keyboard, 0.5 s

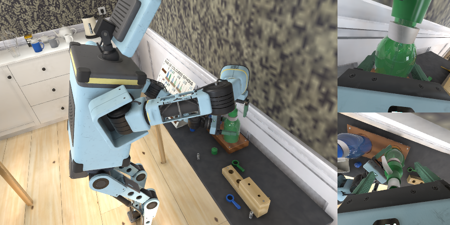R 242 724 917, 0 100 0, 81 0 -58, 110. L 253 833 914, 97 13 -21, -22 2 -98, 83. Base. Camera 941, -7 61 79, 99 11 0

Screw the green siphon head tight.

R> q62 L> x10
